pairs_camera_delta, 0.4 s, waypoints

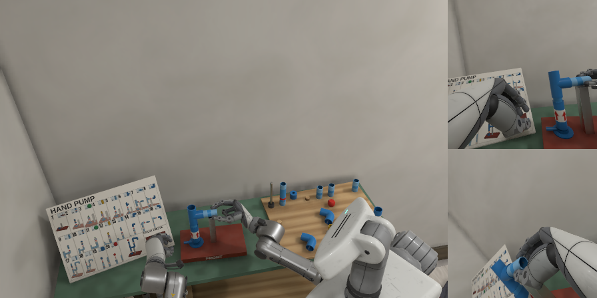R -35 245 1579, -99 11 -5, -12 -76 64, 19, tips 16 32 134, 25 68 135, 7 67 135, -11 46 60. L -201 354 1514, 28 20 94, 48 82 -32, 12, tips 16 -37 134, 26 -64 135, 6 -65 135, -11 -44 71. Base. Camera 1300, -6 -81 -58

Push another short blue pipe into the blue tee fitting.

R: position x=-8 y=+0 z=-1 grip=-15 thumb thumb_x=-3 thumb_y=+19 thumb_z=-6 index index_x=-1 index_y=-7 index_z=-2 middle middle_x=-1 middle_y=-11 middle_z=-5 ring ring_x=+0 ring_y=-1 ring_z=+1 | L: position x=+0 y=+0 z=+0 rotation rx=-0.1 ry=+0.0 rz=+0.0 grip=+1 thumb thumb_x=+0 thumb_y=+0 thumb_z=+0 index index_x=+0 index_y=+0 index_z=+0 middle middle_x=+0 middle_y=+0 middle_z=+0 ring ring_x=+0 ring_y=+0 ring_z=-1 | base forward=+0 left=+0 turn_left=+0.1
